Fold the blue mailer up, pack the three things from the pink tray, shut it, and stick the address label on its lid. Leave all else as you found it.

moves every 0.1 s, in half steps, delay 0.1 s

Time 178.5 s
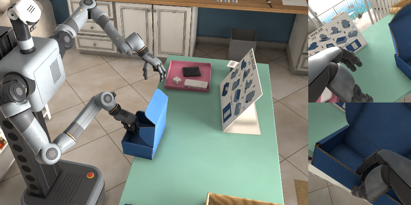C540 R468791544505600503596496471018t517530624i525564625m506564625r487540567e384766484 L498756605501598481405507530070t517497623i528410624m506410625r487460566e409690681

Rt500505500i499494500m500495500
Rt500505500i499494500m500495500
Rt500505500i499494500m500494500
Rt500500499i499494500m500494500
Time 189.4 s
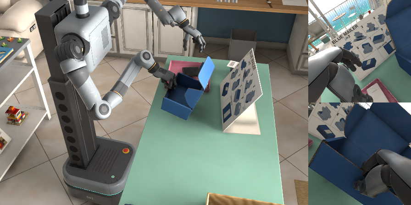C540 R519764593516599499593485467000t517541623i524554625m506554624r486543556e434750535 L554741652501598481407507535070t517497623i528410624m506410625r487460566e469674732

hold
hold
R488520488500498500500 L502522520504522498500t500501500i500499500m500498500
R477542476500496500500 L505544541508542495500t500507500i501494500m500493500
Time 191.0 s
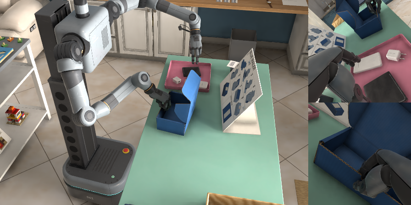C540 R510791584505600504596496473000t517539623i524553624m506552623r486543556e418751526 L559774684500600499494501600096t516512622i529394624m506393625r487460566e480696728

hold
hold
hold
hold
hold
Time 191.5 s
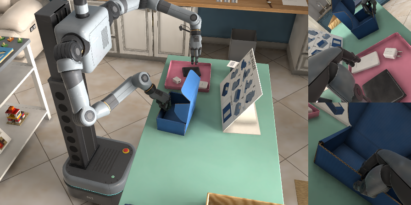C540 R510791584505600504596496472000t517539623i524553624m506552623r486543556e419751526 L559774684500600500497500600096t516512622i529394624m506393625r487460566e481697727

hold
hold
hold
hold
Rt504526488m500490494
hold
hold
hold
hold
hold
hold
hold
hold
hold
hold
hold
hold
hold
hold
hold
hold
hold
Rm500491495
hold
hold
hold
hold
hold
hold
hold
hold
hold
hold
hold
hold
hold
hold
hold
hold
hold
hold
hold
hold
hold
Rt504527487m500491496
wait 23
Rt503523490i499484493m500493497 L499518502
Rt501510497i499493498m500497499 L496536502
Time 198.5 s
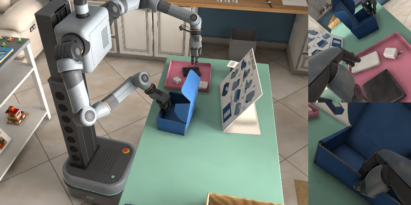C540 R510791584505600504596496472000t517540623i524553624m506553624r486543556e419751526 L559775684500600500497500600096t516512622i529394624m506393625r487460566e481697727

Rt500499500i500501500m500500499 L493546500
R500492500t500499500m500501500 L494544501e503512495
R500456500t500499500i500502500m500502500 L496544500500498500500
R500418496t500499500i500502500m500502500e521488489 L497542498
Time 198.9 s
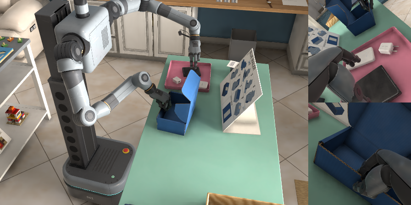C540 R510789584505600504596497472001t517537624i524555625m506554624r486543556e419751526 L558784685499600500497500600096t516512622i529394624m506393625r487460566e482701726

R495408481500498500500t500496500i500505500m500505500 L494544501
R490418459503496499500t500490500i501510500m500510500r500498504 L497544501
R485442432506492499500t500485500i501514500m500515500r500499505 L497540501
R482462411507490497500t500483500i502516500m500517501r500499505 L497534498
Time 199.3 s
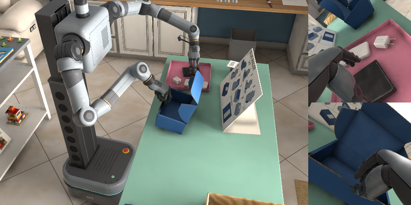C540 R509771578506600506597496474016t517531624i525563625m506562624r487542559e420748522 L557794685499600500496500600096t516512622i529394624m506393625r487460566e483706724

R478472402507490497500t500489500r500499505e426454433 L498526499
R478474402507490497500m500506500r500499505e424444437 L498518499
R480476403507490497500i500502500r500499504 L499516502
R480476403507490497500i500501500 L500514500
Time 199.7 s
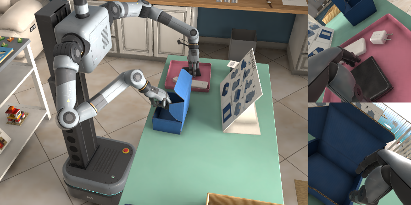C540 R505765557507599512598495482043t517517624i526576625m506577625r487541565e405739509 L557799685499600500496500600096t516512622i529394624m506393625r487460566e483710722

R479474400507490497500 L500508500
R479474400506490494500 L500502500
R480474403506490494500
R482476411507492497500
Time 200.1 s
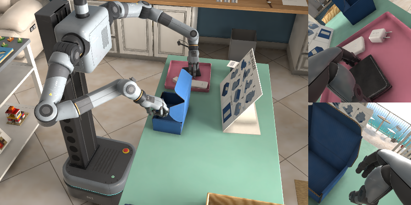C540 R500760536510598517599492489044t516517624i526577625m506577624r487540567e388724500 L557800685500600500496500600096t516512622i529394624m506393624r487460566e483711721

R490484444 Lm500501500
R498494480
R501500498500500500500
hold
